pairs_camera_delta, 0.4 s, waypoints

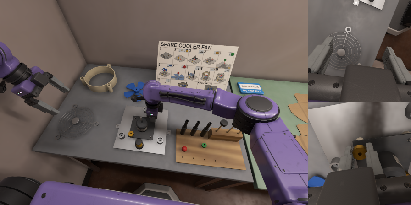R -5 77 719, 0 59 81, -10 80 -59, 24. L -348 -9 512, 38 54 75, 3 80 -59, 94. Base. Head 8 54. Camera 681, 0 -59 -81

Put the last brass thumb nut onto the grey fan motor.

R: position x=+0 y=+6 z=+8 grip=-6 | L: position x=+0 y=+0 z=+0
